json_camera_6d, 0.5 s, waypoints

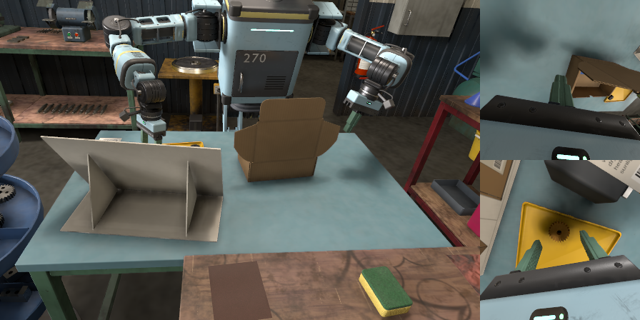R -308 -33 1062, -14 87 47, -68 -43 59, 75. L 370 -108 1053, -36 82 44, -90 -18 -39, 0. Base. Camera 627, 6 -84 -53
{"right": {"position": [-0.308, -0.033, 1.062], "rotation": [-0.718, 0.237, -0.654, -0.682, -0.426, 0.594], "gripper": 0.075}, "left": {"position": [0.370, -0.108, 1.053], "rotation": [0.239, 0.537, -0.809, -0.902, -0.185, -0.389], "gripper": 0.000}, "base": [0.000, 0.000, 0.000]}

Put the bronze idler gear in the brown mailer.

{"right": {"position": [-0.309, 0.012, 1.088], "rotation": [-0.717, 0.237, -0.655, -0.683, -0.428, 0.592], "gripper": 0.066}, "left": {"position": [0.371, -0.107, 1.053], "rotation": [0.239, 0.538, -0.808, -0.903, -0.184, -0.389], "gripper": 0.000}, "base": [0.000, 0.000, 0.000]}
